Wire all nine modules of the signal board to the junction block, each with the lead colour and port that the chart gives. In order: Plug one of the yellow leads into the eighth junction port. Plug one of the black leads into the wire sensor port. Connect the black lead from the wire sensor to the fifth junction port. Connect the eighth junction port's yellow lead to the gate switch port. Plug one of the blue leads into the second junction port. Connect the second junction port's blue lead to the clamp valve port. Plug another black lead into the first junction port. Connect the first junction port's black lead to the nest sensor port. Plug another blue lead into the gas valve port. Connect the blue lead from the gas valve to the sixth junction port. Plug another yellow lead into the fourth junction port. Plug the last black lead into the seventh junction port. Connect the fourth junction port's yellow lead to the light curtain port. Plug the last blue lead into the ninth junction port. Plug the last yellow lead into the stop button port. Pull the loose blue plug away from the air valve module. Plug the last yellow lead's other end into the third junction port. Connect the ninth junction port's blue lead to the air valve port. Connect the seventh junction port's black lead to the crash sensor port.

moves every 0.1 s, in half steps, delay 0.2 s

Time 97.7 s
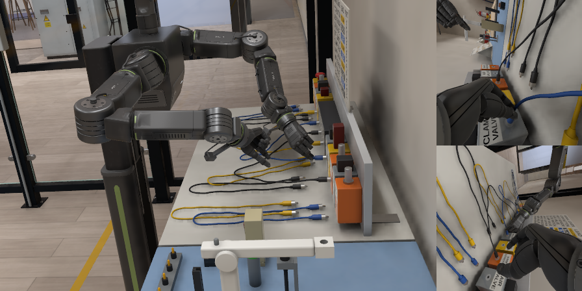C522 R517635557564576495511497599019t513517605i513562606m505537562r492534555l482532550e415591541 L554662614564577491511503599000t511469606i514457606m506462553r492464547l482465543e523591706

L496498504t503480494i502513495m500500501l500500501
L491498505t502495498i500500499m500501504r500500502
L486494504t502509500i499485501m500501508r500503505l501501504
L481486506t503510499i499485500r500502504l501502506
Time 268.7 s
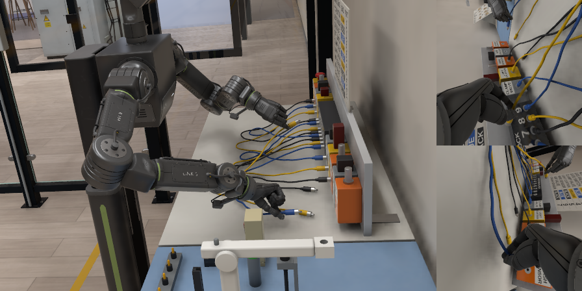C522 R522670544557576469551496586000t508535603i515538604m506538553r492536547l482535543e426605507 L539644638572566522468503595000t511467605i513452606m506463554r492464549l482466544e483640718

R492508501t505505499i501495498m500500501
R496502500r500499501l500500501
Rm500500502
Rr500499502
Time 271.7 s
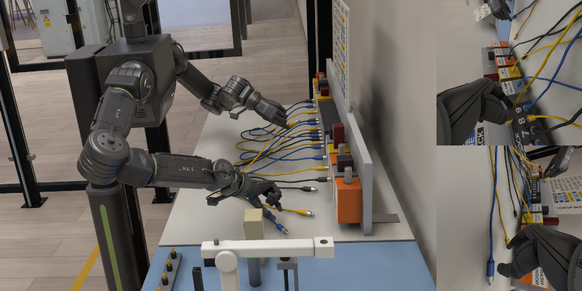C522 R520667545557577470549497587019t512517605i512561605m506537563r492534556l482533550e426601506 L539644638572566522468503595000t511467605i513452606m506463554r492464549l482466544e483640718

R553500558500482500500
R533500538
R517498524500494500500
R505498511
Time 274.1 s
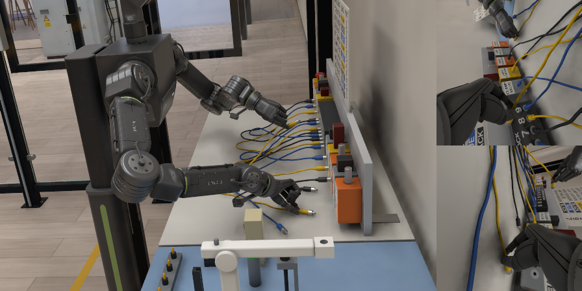C522 R535675559561577479536497593000t512531605i514546606m506537561r492534555l482533549e439618512 L539644639572566522468503595000t511467605i513452606m506463554r492464549l482466544e483640718

R495456505498498496500r500500498 L506478554500502500500
R495432509497498492500t501514495i500485494m500500497r500500498l500500498e489480489 L511468579
R494416517495496491500t501509497i499489496r500500498l500500498e489480489 L514462597500504500500
R495408525497496488500t501508498i498491497m500500497r500500498e493480491 L515462607
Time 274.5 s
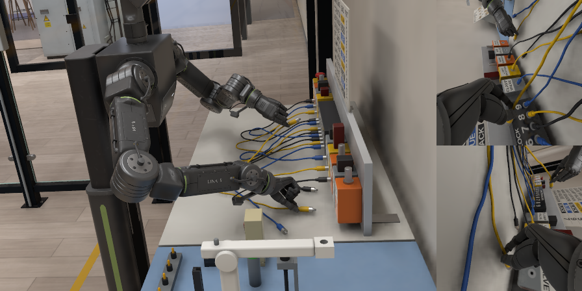C522 R535672559562576479536496593000t513533605i517546606m506537558r492534552l483534547e439617512 L540643642572566522468503595000t511467605i513452606m506463554r492464549l482466544e482639722

R496402533495496489500 L515468611500504500500
R499400540494496487500t502510497i500489496r499501499l500501499 L513474613500504500500
R500402550496494486500t502509497i500491497 L514482615500504500500
R501408560497494488500m500500501 L512488615500504500500
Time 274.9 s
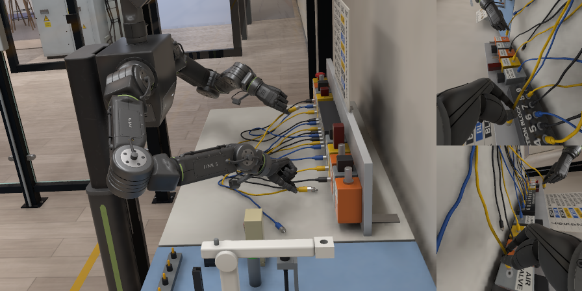C522 R534658562566572479534497594000t511532605i515546606m506537555r492534550l482534545e437613510 L542637658572566520470503595000t511467605i513452606m506463554r492464549l482466544e478628738

R502416570497496490500r500501500 L512492615500504500500
R502430584 L512494615500506500500
R502442588 L512494615
R502456582 L512494615500506500500
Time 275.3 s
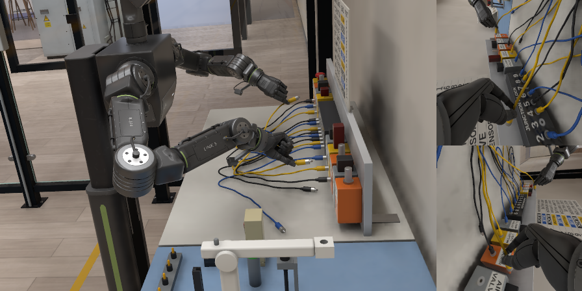C522 R535643571571567479531497595000t510532605i513546606m506537555r491535549l482535544e441614511 L545635677572566518473503596000t511467605i513452606m506463554r492464549l482466544e467610753

R500468564 L511494611
R499480540 L510494602500504498500
L508494582
L502496550
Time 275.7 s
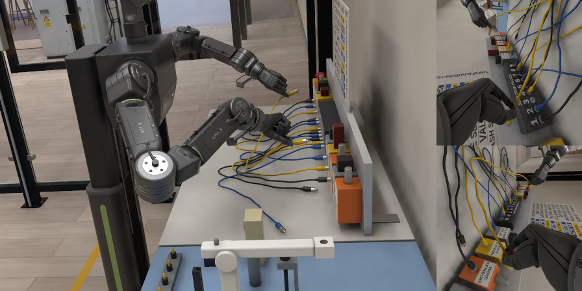C522 R535635585572566479531497595000t510532605i513546606m506537555r492535549l482535544e450622517 L547634695573566516476503597000t511467605i513452606m506463554r492464549l482466544e459586761

hold
hold
hold
L498498500t502492498m500500501
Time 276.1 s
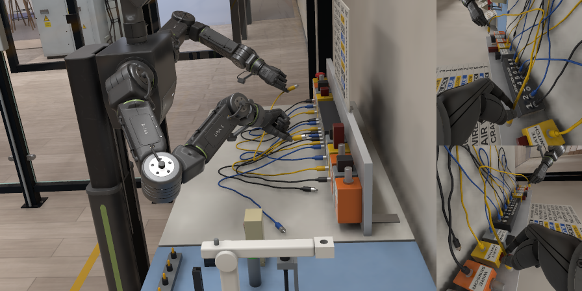C522 R536633587572566479531497595000t510532605i513546606m506537555r492535549l482535544e453623519 L548634706574566515477504597000t511467605i513452606m506463554r492464549l482466544e456574761

Lr500501500
Ll501500501
hold
hold
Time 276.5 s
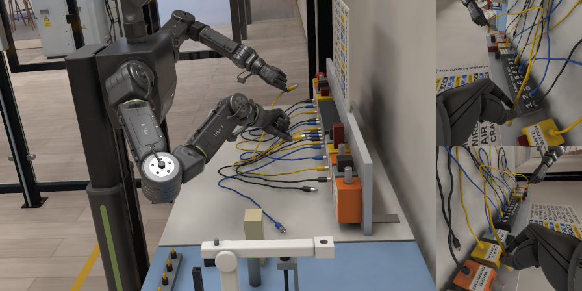C522 R536633587572566479531497595000t510532605i513546606m506537555r492535549l482535544e453623519 L548634706574566515477503597000t512468605i513452606m506463555r492464549l482466544e456574761

R498500498 L496500498
R498500496 L496502496
L496500496500502500500
L496500496
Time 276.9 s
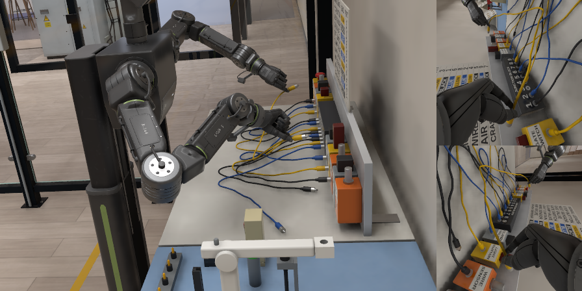C522 R536633587572566479531497595000t510532605i513546606m506537555r492535549l482535544e453623519 L548634706574566515477503597000t512468605i513452606m506463555r492465549l482466545e456574761

R498500498
hold
hold
hold
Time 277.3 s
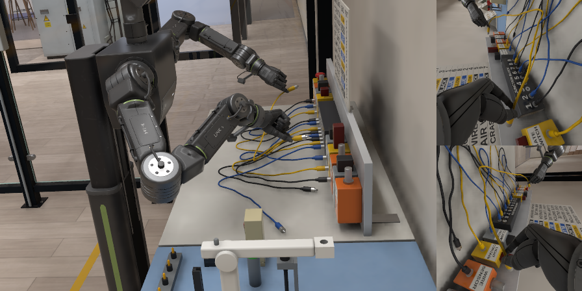C522 R536634587572566479531497595000t510532605i513546606m506537555r492535549l482535544e452623518 L548634706574566515477503597000t512468605i513452606m506463555r492465549l482466545e456574761

hold
hold
hold
hold
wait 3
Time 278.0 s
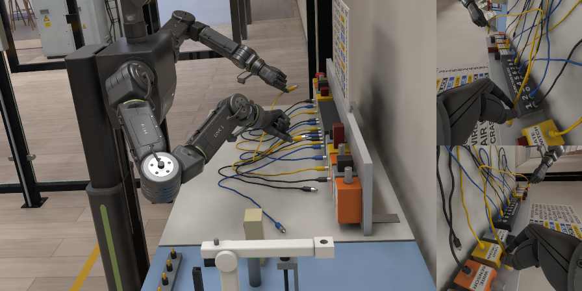C522 R536634587572566479531497595000t510532605i513546606m506537555r492535549l482535544e452623518 L548634706574566515478503597000t512468605i513452606m506463555r492465549l482466545e456574761

hold
hold
hold
hold
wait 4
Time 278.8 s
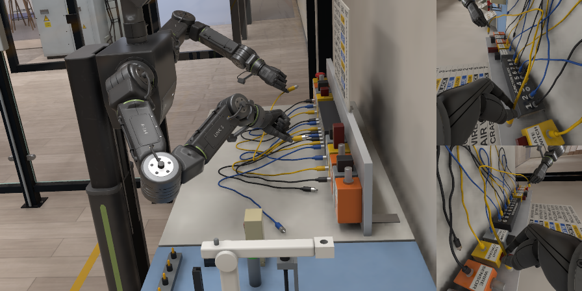C522 R536634587572566479531497595000t510532605i513546606m506537555r492535549l482535544e452623518 L548634706574566515478503597000t512468605i513452606m506463555r492465549l482466545e456574761

hold
hold
hold
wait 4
B500506500
